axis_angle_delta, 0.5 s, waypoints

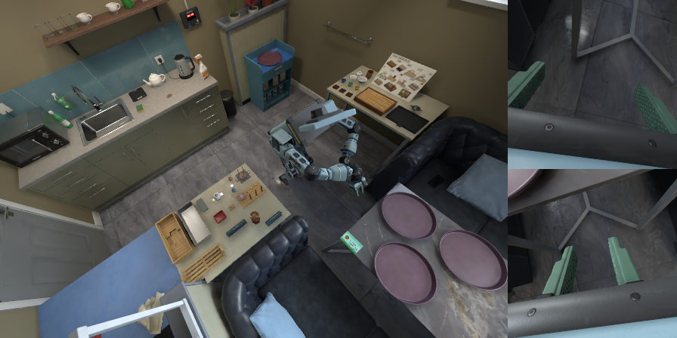R 718 -32 841, 58 -5 -81, -7 -100 2, 40. L 582 225 559, 74 4 -67, 5 -100 0, 109. Base. Camera 745 -890 2222, -45 23 -86, 60 79 -10

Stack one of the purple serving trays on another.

right position: 0.0 0.0 0.0; rotation: 0.75 -0.66 -0.04 0.4
left position: 7.7 4.5 11.0; rotation: -0.04 0.80 -0.59 5.9; gripper: 4.0
base: 0.0 0.0 0.0
